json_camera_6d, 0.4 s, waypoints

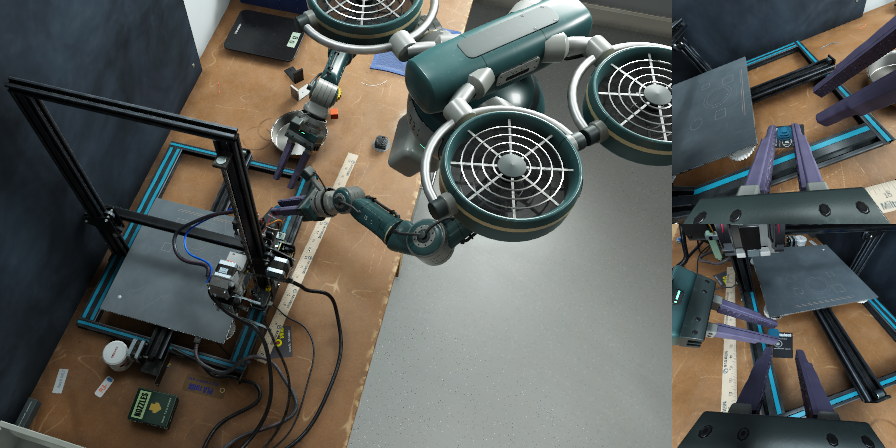R -124 -108 1657, -42 86 30, -80 -51 32, 33. L -136 -40 1650, -72 5 69, 49 -66 57, 21. Camera 1472, -2 -51 -86
{"right": {"position": [-0.124, -0.108, 1.657], "rotation": [-0.428, 0.105, -0.898, -0.800, -0.506, 0.323], "gripper": 0.033}, "left": {"position": [-0.136, -0.040, 1.650], "rotation": [-0.486, -0.748, -0.452, 0.490, -0.662, 0.568], "gripper": 0.021}}

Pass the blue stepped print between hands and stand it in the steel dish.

{"right": {"position": [-0.128, -0.103, 1.642], "rotation": [-0.485, 0.098, -0.869, -0.805, -0.438, 0.400], "gripper": 0.033}, "left": {"position": [-0.137, -0.045, 1.639], "rotation": [-0.389, -0.899, -0.204, 0.551, -0.404, 0.730], "gripper": 0.018}}
